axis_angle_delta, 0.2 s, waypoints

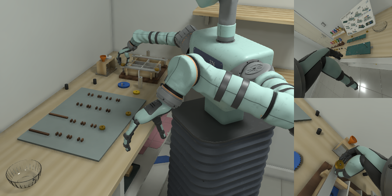R 121 -799 88, 4 4 -100, 70 -71 0, 28, tips 13 18 104, 20 59 105, 5 59 104. L 483 315 361, 0 0 -100, -100 0 0, 81, tips 13 10 103, 18 -89 104, 3 -90 105. Base. Camera 755 893 828, -38 -79 -48, -91 42 2

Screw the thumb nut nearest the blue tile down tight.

right position: 0.0 -0.1 -0.1; rotation: -0.03 -0.03 1.00 26.0; gripper: 2.9; thumb: 0.0 0.0 0.0; index: 0.0 0.1 0.0; middle: 0.0 0.1 0.0
left position: 0.0 0.0 0.0
base: 0.0 0.0 0.0
